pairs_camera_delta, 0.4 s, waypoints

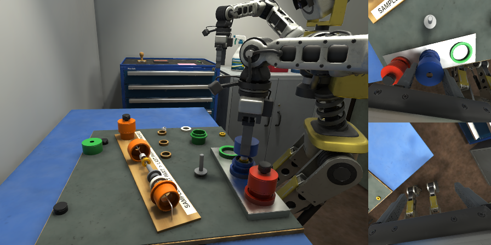R 166 -267 1073, -3 93 35, 31 -33 89, 110. L 148 51 561, -3 93 36, 30 -33 89, 55. Base. Camera 1170, 3 -93 -35

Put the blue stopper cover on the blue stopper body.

R: position x=+0 y=-1 z=-1 | L: position x=-1 y=+19 z=+7 rotation rx=+0.1 ry=+0.0 rz=+0.2 grip=-10 | base forward=+0 left=+0 turn_left=+0.0
